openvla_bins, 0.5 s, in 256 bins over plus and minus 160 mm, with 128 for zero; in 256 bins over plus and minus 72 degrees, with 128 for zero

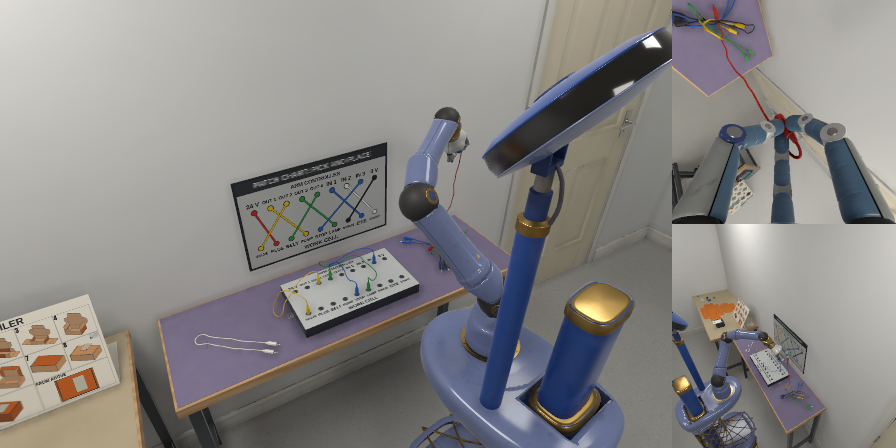R 402 -248 1475, 34 20 92, 25 -96 11, 7, tips 0 -9 144, 12 4 146, -12 4 146. Base. Camera 1157, -6 -82 -57

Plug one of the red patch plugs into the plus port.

125 64 70 128 128 128 0 128 128 128 128 128 128 128 128 128 128 128 128
